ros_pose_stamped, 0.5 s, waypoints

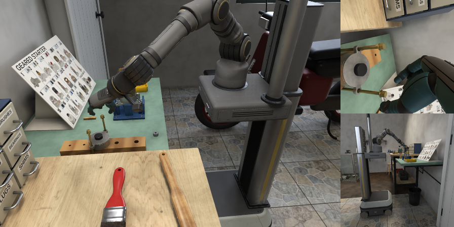R 557 253 979, 13 -52 -85, 98 18 4, 25, tips 12 13 105, 13 66 106, 6 36 63. Base. Camera 406 919 1379, -8 -84 -53, -100 10 0
pose: {position: {x: 0.5573, y: 0.2532, z: 0.9790}, orientation: {x: 0.620, y: 0.734, z: -0.162, w: 0.224}}
gripper: {position: 0.0252}
thumb: {thumb_x: 0.0121, thumb_y: 0.0133, thumb_z: 0.1049}
index: {index_x: 0.0125, index_y: 0.0660, index_z: 0.1060}
middle: {middle_x: 0.0055, middle_y: 0.0361, middle_z: 0.0626}
base: {forward: 0.0000, left: 0.0000, turn_left: 0.000}

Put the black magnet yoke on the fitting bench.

pose: {position: {x: 0.5280, y: 0.1462, z: 1.0683}, orientation: {x: 0.761, y: 0.633, z: -0.082, w: 0.114}}
gripper: {position: 0.0590}
thumb: {thumb_x: 0.0131, thumb_y: -0.0099, thumb_z: 0.1034}
index: {index_x: 0.0125, index_y: 0.0871, index_z: 0.1047}
middle: {middle_x: 0.0055, middle_y: 0.0362, middle_z: 0.0628}
